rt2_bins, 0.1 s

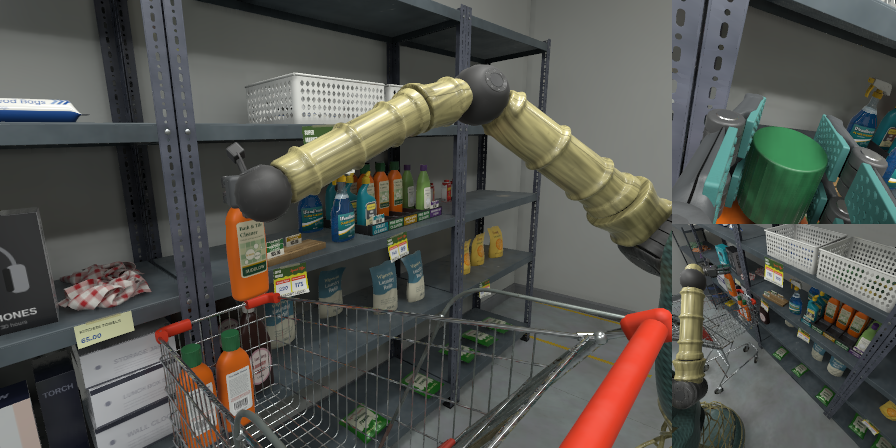R 974 -235 629, 36 -93 -5, -93 -36 0, 38. Base. Camera 791 557 709, -2 -98 -21, -100 2 -4

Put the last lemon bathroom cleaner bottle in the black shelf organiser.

0 113 120 132 128 129 143 190 128 128 128
